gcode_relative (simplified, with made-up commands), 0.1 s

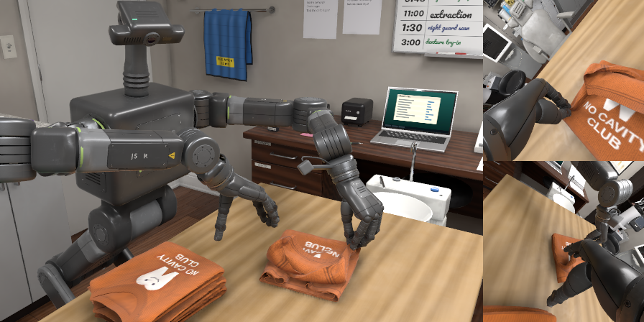R 419 -92 106, 1 2 -100, 37 93 2, 96, tips 15 -12 123, 21 106 124, 4 106 125, -12 107 122, -27 101 104. L 600 73 47, -7 2 -100, -95 30 7, 0, tips 16 -39 125, 22 -51 126, 8 -50 127, -13 -47 122, -27 -49 109. Base. Camera 882 -752 543, -54 77 -34, 82 57 -2

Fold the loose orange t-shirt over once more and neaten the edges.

T1 G91 G1 X9.5 Y-13.1 Z-1.9 A-0.5 B0.0 C3.7 S96.0
T2 G91 G1 X0.0 Y0.0 Z0.0 A0.0 B0.0 C0.0 S0.4
